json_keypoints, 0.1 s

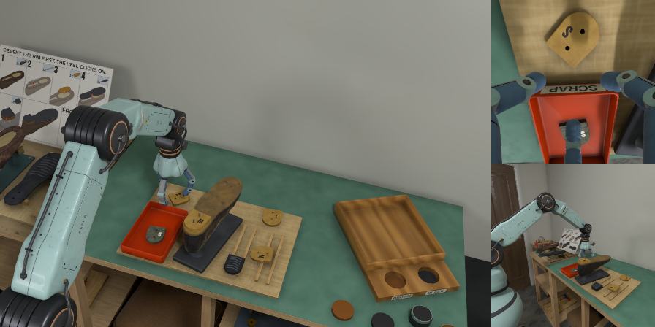R 526 -219 77, -1 -1 -100, -79 -61 1, 64, tips 0 -40 147, 35 20 147, -34 20 146. Base. Camera -627 -305 1141, 77 -8 -63, -5 -100 7
{"arm": {"points": [527.3, -217.8, 197.3, 559.0, -193.3, 76.7, 492.9, -244.5, 77.9], "thumb": [0.0, -39.7, 146.9], "index": [34.6, 19.8, 146.8], "middle": [-34.4, 20.0, 146.4]}, "base": [0.0, 0.0, 0.000]}

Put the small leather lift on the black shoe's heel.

{"arm": {"points": [549.0, -227.3, 190.8, 588.0, -215.5, 70.4, 508.4, -241.3, 71.2], "thumb": [0.0, -40.2, 146.6], "index": [35.3, 20.1, 146.7], "middle": [-34.2, 20.0, 146.3]}}
